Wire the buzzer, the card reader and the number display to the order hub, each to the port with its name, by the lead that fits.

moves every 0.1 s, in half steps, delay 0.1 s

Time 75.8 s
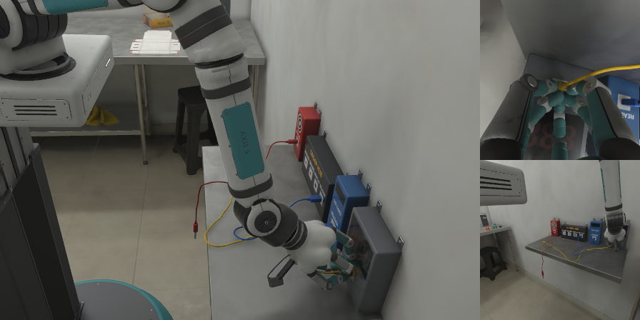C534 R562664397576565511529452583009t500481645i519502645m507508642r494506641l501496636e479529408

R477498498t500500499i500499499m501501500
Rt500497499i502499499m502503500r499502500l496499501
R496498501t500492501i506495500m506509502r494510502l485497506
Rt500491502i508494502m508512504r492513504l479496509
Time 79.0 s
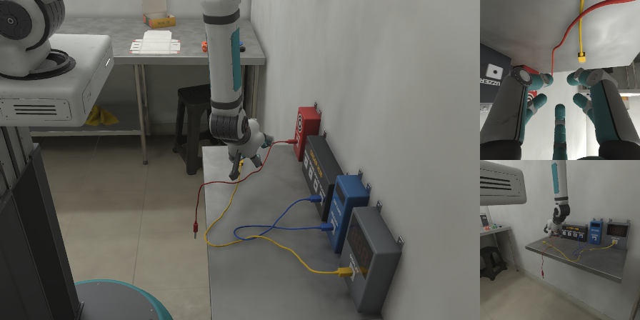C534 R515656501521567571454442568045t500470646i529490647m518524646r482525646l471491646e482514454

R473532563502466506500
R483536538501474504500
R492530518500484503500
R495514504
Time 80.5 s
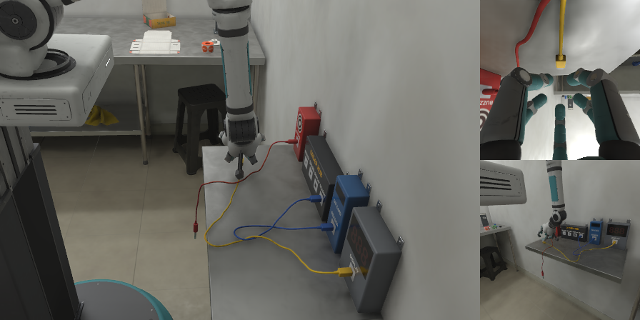C534 R511664511504567574444440557045t500470646i529490647m518524646r482525646l471491646e486524461

R498532501
R499532498
R499524498
R499514498
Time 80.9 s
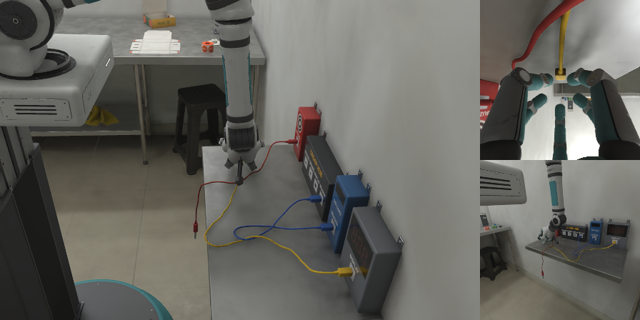C534 R511671512504567574444440557045t500470646i529490647m518524646r482525646l471491646e488529462

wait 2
Rt500498501
Rt500497501i502498501
Rt500499501i500499500m499499500l501500500
R497502500t500503501i496500500m497496500r502497500l504501500
R497504500t500507501i493501500m495494500r504494500l508502500
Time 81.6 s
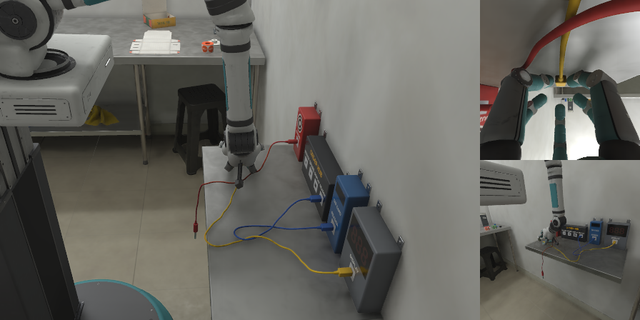C534 R511673512504567574444440557043t500472646i527492646m518524646r482525646l471491646e488531462

R497506500t500509501i490502501m494492501r506491501l510503501
R499504498t500502500i498499501m493491500r506491500l511504500
R499504498t500496500i503497500m493490500r507491500l511504500
R499504498m496494499r507491500l506502499
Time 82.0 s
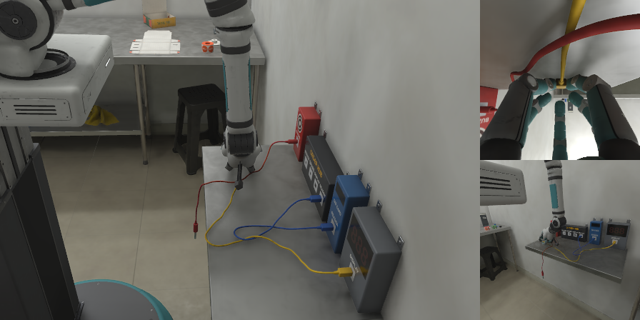C534 R511674512504567574444440557024t500479646i522496647m511515647r488516647l482494647e489532462

R497504497m496495499r503496500l506502499
R497506497r503495499l504501499
Rt500503499i493498498m495493495r504494495l508502495
Rt500509497i485500494m490487490r509487490l515505491
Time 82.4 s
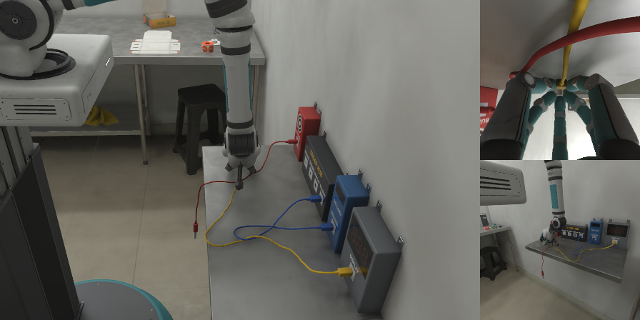C534 R511674512504567574444440557016t500478645i522497645m507510647r492511647l488496646e489532462

R496504498t500513493i479502489m487483485r512483485l520507485
Rt500512494i481501490m488486487r511485487l516507488
Rr510486488l516508488
hold
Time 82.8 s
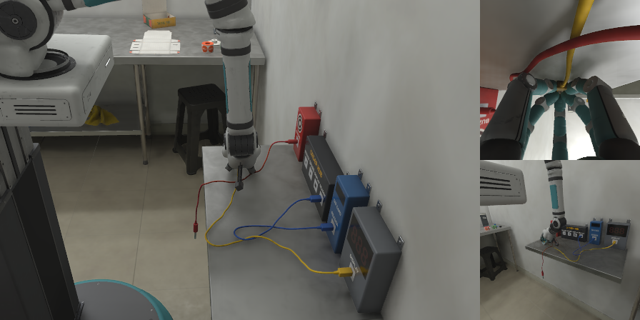C534 R511674512504567574443440557008t500481644i518500643m506506644r495506644l493495644e489532462

R496498498t500511494i482499490m487485487r510486488l517508488
R497478497500502500500
R502454493500506500500
R511436482500516500500t500508496i489497495m491491492r507492493l506507495
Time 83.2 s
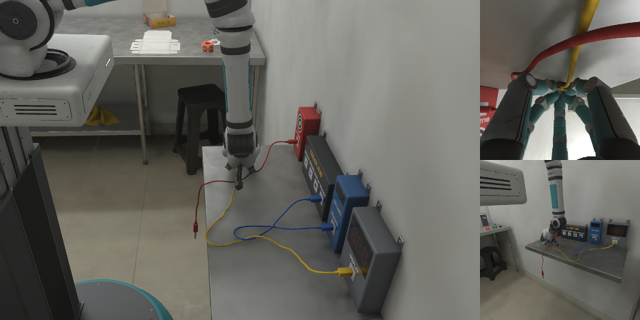C534 R511673512504567574444440557007t500481644i517501643m506505644r495505643l498495641e488531462

R518430472502526499500l503507497
R524440466500532497500
R528456462500534497500t500508496i488497495
R533470458500534497500
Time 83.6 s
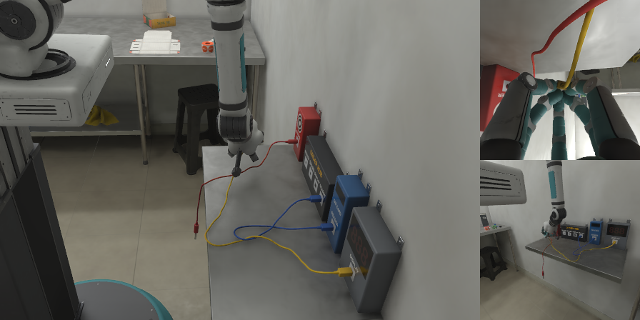C534 R516658505521567572456441568007t500480645i518501643m505505644r494505643l500495640e483515457

R536480456500534497500
R539490453500534497500
R539496450500534497500
R541496449497536497500
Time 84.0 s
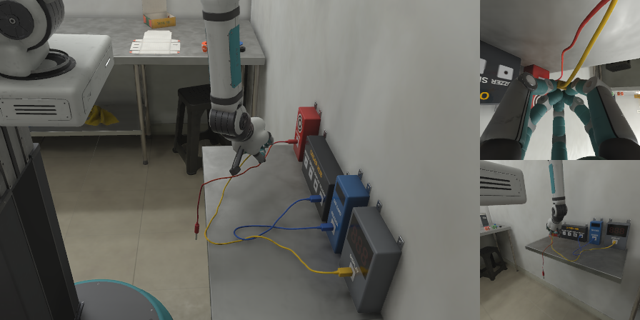C534 R525655495540566564474441577007t500480645i518501643m505504644r494505643l500495640e482513453

R542498448497536497500
R542498448499534496500t500509496i487498494m491490492r509491492l505507496
R541498449497534497500i488497495m491491493r509492493l504507497
R539498453499534498500
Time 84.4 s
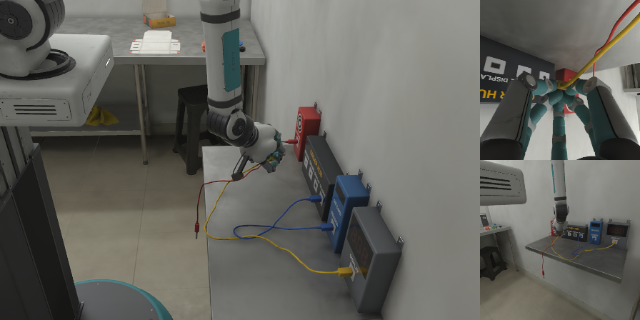C534 R535655484557566550494443582007t500480645i518501643m505505644r494505643l500495640e482513451

R536498456499534498500t500510495i485498493m490489490r510490491l506508495
R533500458497536497500t500509496i488497495m491491492r509492493l504507497
R530500464497536497500t500509495i487498494m491490491r509491492l505507496
R522502470496534498500t500511494i484498492m489488489r511489490l507508494
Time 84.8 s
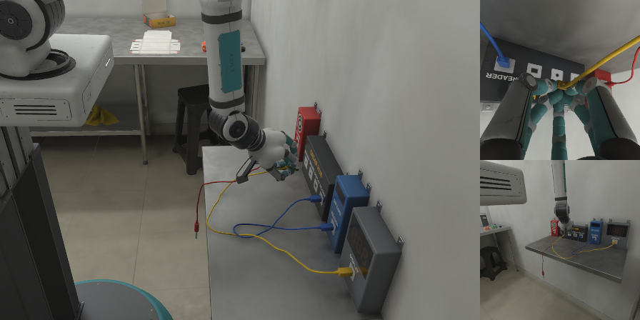C534 R543655475567565535513443581007t500481645i518501644m505505644r494505644l500495640e482514452

R517502477496532498500t500513493i482499490m488486487r512487488l509509492
R513502484499528498500t500513492i481499489m488486486r513487487l509509491
R505502490499520498500t500512493i484499491m489487488r511489489l507508493
R500502494499510498500t500508496i488497495m492491492r508492493l503507497
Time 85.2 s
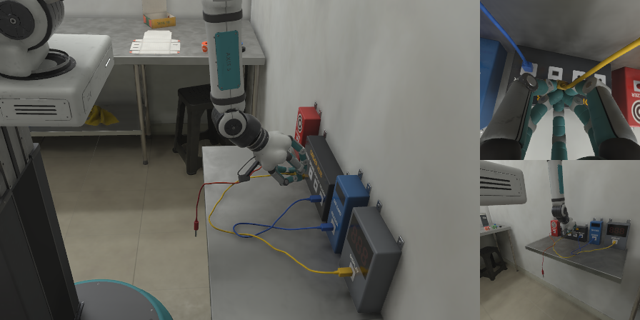C534 R547655469574565517531445577006t500481645i517501643m505504644r494504643l500495640e482515456

hold
R499498498500502500500
Rt500509496i487497494m491490492r509491493l504507497
hold
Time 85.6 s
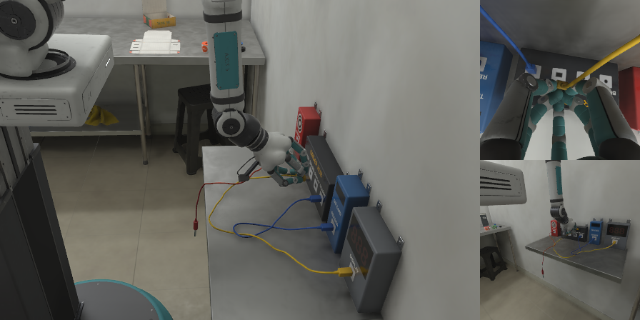C534 R548656469575565513535445576007t500481645i518501644m505504644r494505644l500495640e482515458

hold
Rt500510495i486498494r510491492l505508496
hold
hold
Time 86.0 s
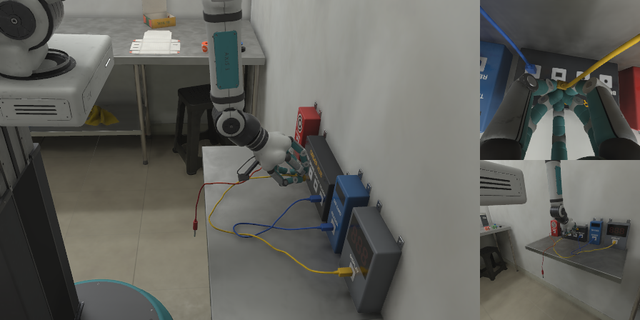C534 R548656469575565512535445576007t500481646i518501644m505505645r494505644l500495641e482515458

R499508498498498491500
R500518500493498482500
R501524502490500477500
R503524500490500477500
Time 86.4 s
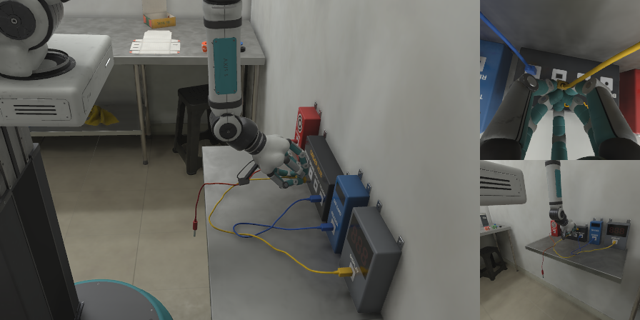C534 R548659469580559511530445578007t500481646i518501644m505505645r494505644l500495641e485522461

R503520500493500480500t500511494i485498492m490488490r511489491l506508495
R506514500495500485500t500510495i486497493m490489491r510490492l505508496
R506506500496500490500
R504502499
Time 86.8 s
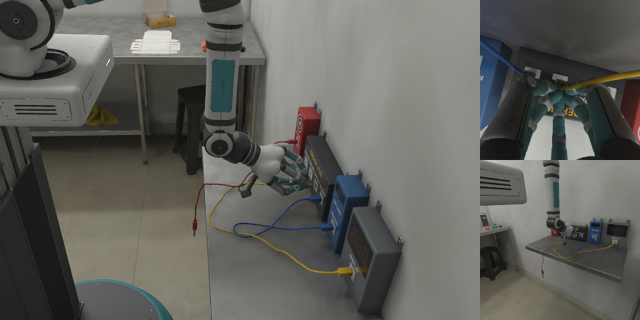C534 R550662469587549508523446581006t500481646i518501644m505505645r494504645l500495641e488530463

R504500499
R507498499
R513498500
R514498498
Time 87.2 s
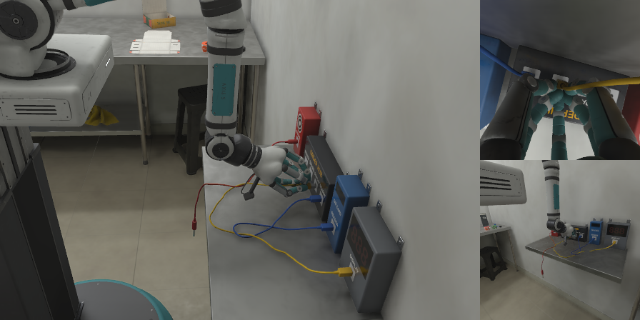C534 R552663470588547508522446581007t500481646i518501644m505505645r494504645l500495641e488532463

R510498499t500511494i484498492m489488489r511489490l507508494
Ri485498494m490489491r510490491l506508495
Rt500512494i483498492m489487489r512488489l508508494
Rt500514493i481499490m487485487r513487487l510509492
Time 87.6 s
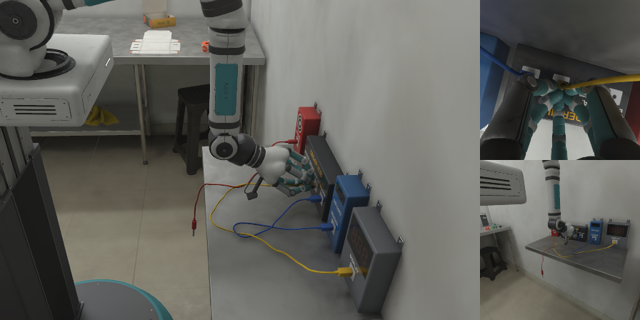C534 R553663470588547508522446581007t500481646i517501644m505505645r494504645l500495641e488532463

Rt500516491i478500487m486483484r515484484l512510489
R506498500
R510498499m485482483r515484484l513510488
R513498500t500516491i477499487l512510489
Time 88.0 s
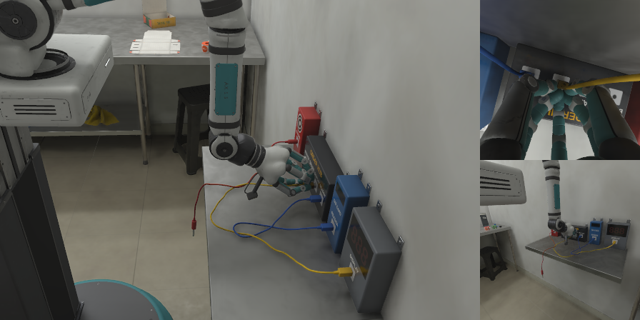C534 R553663470588547508522446581005t500482645i517502644m505504645r494504644l501495641e488532463

R510500499i481500488m487483484
R507500499m489481483
R507502499t500495503i503493505m505502502r503507503l487500508
Ri501494505
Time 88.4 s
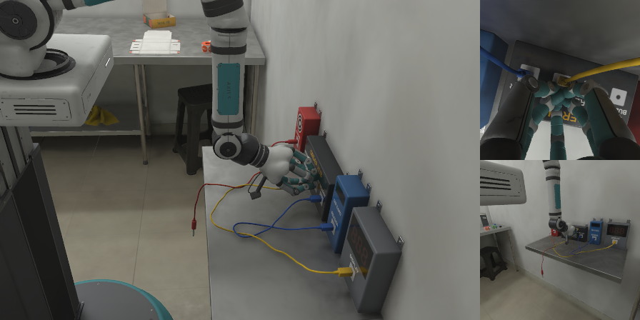C534 R555662470588547508522446581005t500485644i512502642m501506644r491502644l503496639e489532463

Rt500495502
Ri497495502
Rt500504498i496495499m500496498r507501498l494503503
Rt500508497i492496496m498492495r509497496l499503500
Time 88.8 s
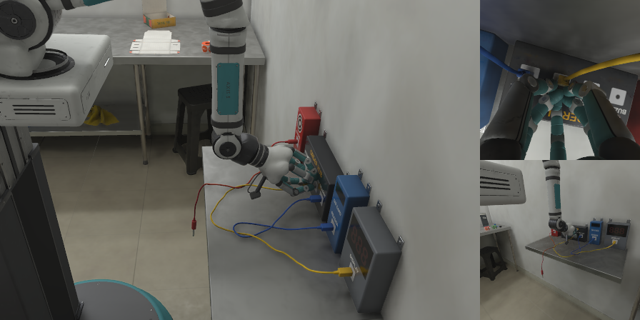C534 R555662470588547508522446581010t500480646i513502645m503509646r490503645l501495641e488532463

R507502499t500504498i497495498m501497498r506502498l493501502
R504500499t500496500i507494501m508507501r496511501l481497505
R502502499t500491501i514492502m513514502r491518502l473494506
R496502498t500490501i514489503m513514502
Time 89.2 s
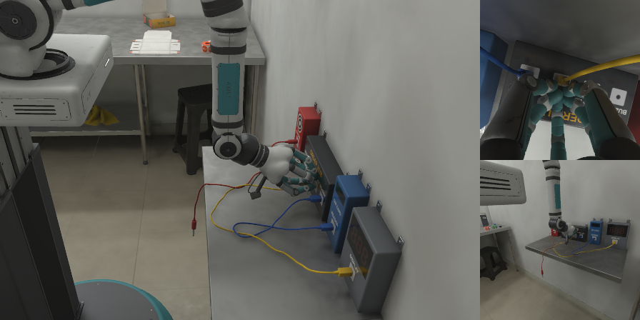C534 R555662470588547508522446581016t500478646i516502644m507513645r490507643l490492643e489532463

R490504498507504508500t500492501i514487503m510511502r491518504l483498503
R485502495513508515500t500497500i510491501r493518504l491501501
R478502496519512518500i506493500m502502500r494517504
R474502494521514521500t500501500i501498501r495513503l499501501
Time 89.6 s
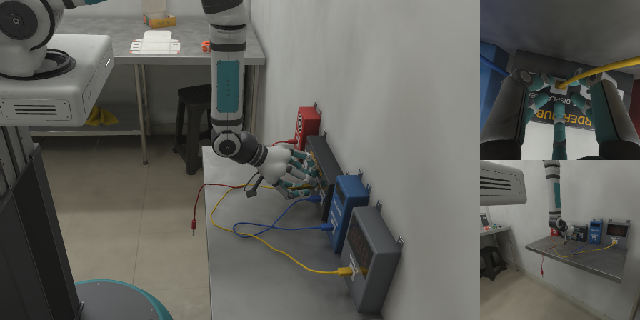C534 R553664469585553508529442576040t500471647i530490647m516523647r484522645l474491646e488530463

R474504494520514523500i497502500r498505501
R478504493517512520500i496503500r501496500
R485502495510506512500i496503499r502493499
Rr502494499
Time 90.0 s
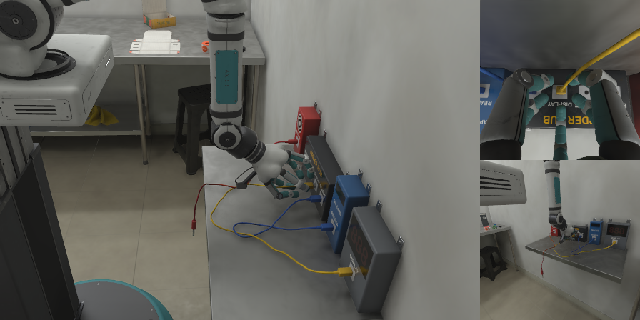C534 R547665469576564508545438564043t500472647i528490647m517523647r482526647l473491647e486524461

Ri499501500
hold
Rt500502500i499501500m499499500r501499500l503501500
R498500501t500506500i496502500m497496500r503496500l506502500
R498504504t500509500i492502500m495493500r505493500l509503500
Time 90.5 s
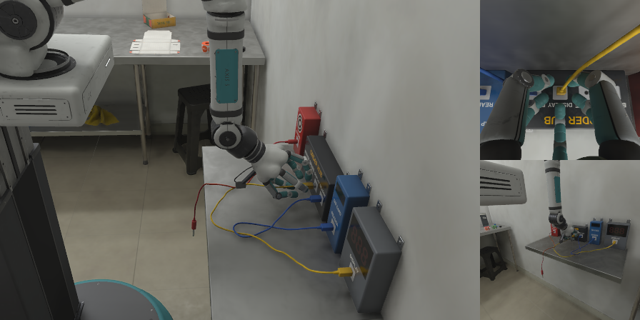C534 R547665469576564508545438564038t500474647i526492647m516522647r484523647l476492647e486524461

Rt500511500i490503500m494491500r506491500l511503499
Rt500511500i489503500m493490500r507490500l511504499
R500496497t500506500i489504500m494491500r507490500l506502500
Rt500506500i494502500m497495500r504495500l505502500
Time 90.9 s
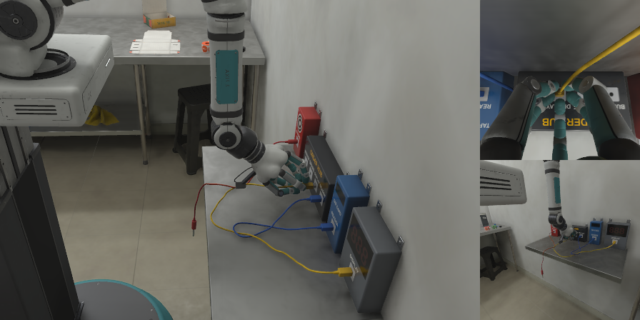C534 R547666469576564508545438564014t500486647i515495647m509512647r491513647l486496647e486525462

R506496498t500502499i496501499m498497499r502497499l501500499
R511496498t500506497i492503495m495494496r504495496l509503496
R514496498t500507496i490503494m493492494r505493495l510504494
R517494498502502499500t500507497m494493495l510504495
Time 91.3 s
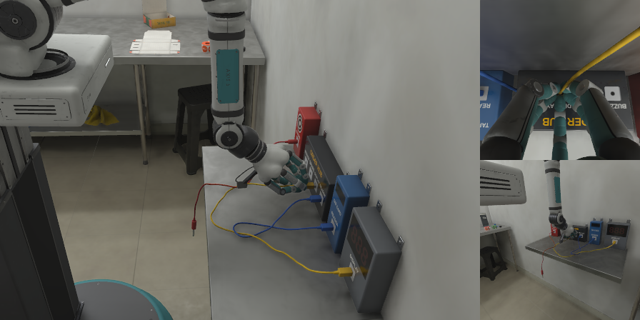C534 R548666469576565508546438564008t500488646i513496647m508509646r493509646l488495647e486525461

R520494499
R521498500t500507497i490503495m494494496l509504495
R525496502t500508496i489504494m493494495r505493495l510505494
R528496502t500509495i488505493m492493495r505492495l511505494
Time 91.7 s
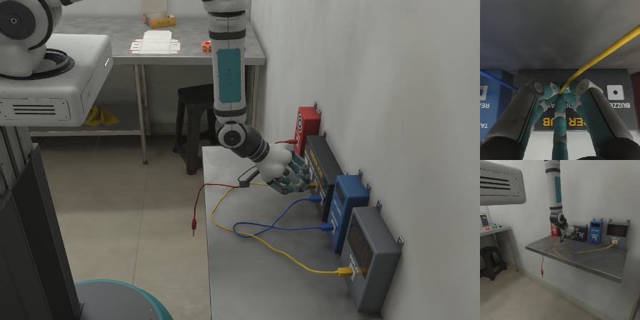C534 R550665469576565508546438564006t500488647i513495647m509507646r494508645l489495646e486524461

R528496502t500510494i486506492m491493494r506492494l512506493
Rt500512494i485506491m490492493r506491494l513507492
Rt500513493i484507490m489492492r507491493l514508491
Rm488491492r507490493
R525498502m489491493r507491493
R513498500t500506496i491505494m494497496r502497497l506506495
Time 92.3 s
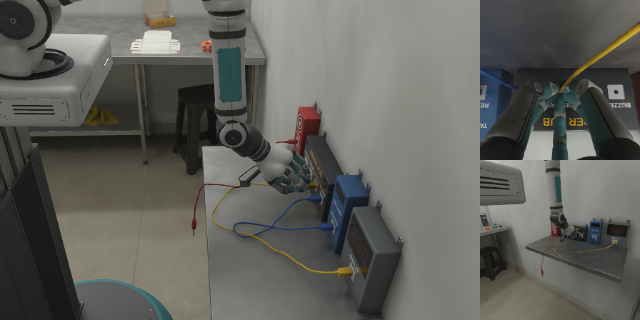C534 R550665469575565508546438564006t500487647i513494647m509506645r495507644l490494646e486524461

R500498500t500493498i505501498m502509500r494508501l492501499
R497498500t500485499i514497499m508517501r488516502l483497500
R497498500t500483500i516496500m509518502r488516503l482496501
R493498498t500488501m508515502l485496502
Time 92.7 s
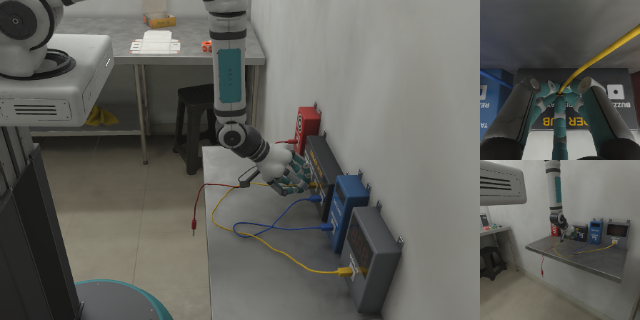C534 R550665469576564508546438563025t500478646i519493645m512515645r489515645l481493645e486524461

R490498498t500496500i506498501m503506501l493498501
Rl498500500
R497498497
hold
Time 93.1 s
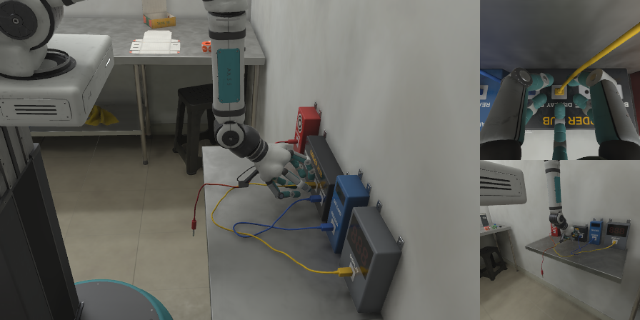C534 R549665469576564508546438563043t500470646i528490646m517525647r483524647l471491647e486524462

hold
R483476499500492506500t500498500i502500500m501501500r499502499l498499500
R467454502499486511500t500497500m502502500
R451442505499478517500r498502500l498499500
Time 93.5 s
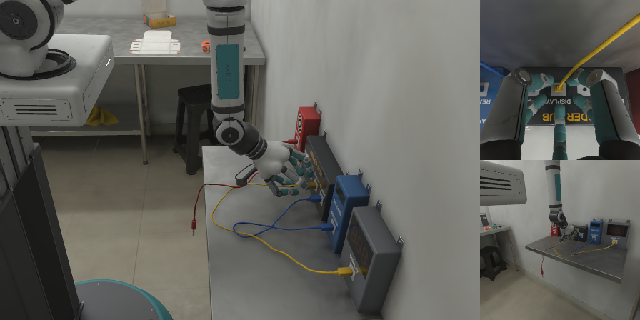C534 R546660469573567511545440566045t500469646i529490647m518525647r482525646l470490646e483518460

R440444510497472521500i502499500
R435466511494472524500
R434490515491472523500r500501500
R432502519491470523500
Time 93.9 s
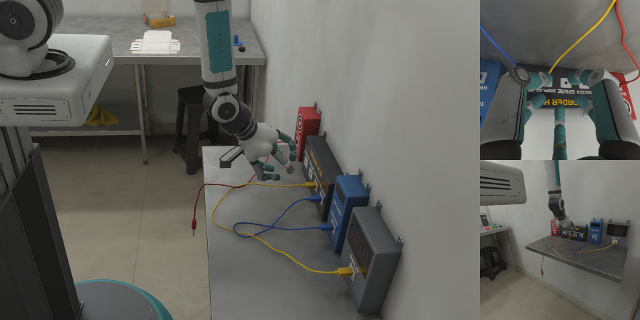C534 R533653472559578521540449576049t500468646i531490647m519526647r481526647l469490646e477506457

R429504522490470522500
R427506523489470520500
R427508526487468519500
R429508525486468517500
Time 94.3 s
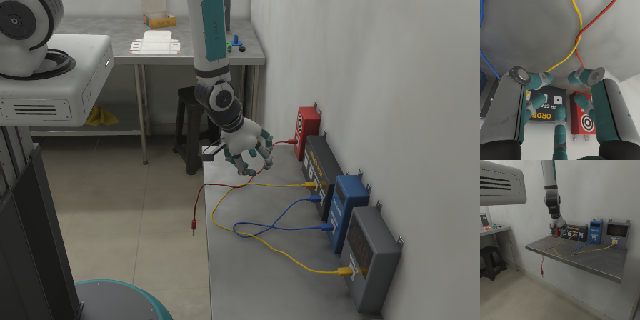C534 R515655478538589525526463589049t500468646i531490647m519526647r481526647l469490646e472500459

R430508523486468517500
R432510525486468515500
R434510525486468515500
R434512525485468513500
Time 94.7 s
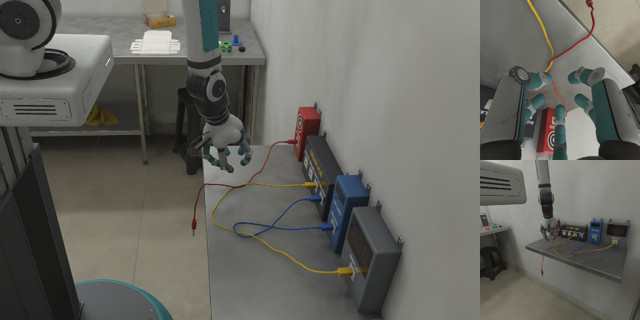C534 R500658484521595522507476597049t500468646i531490647m519526647r481526647l469490646e469498465

R433512523484468512500
R432514525482470513500
R432516525481470511500
R430520526479470510500
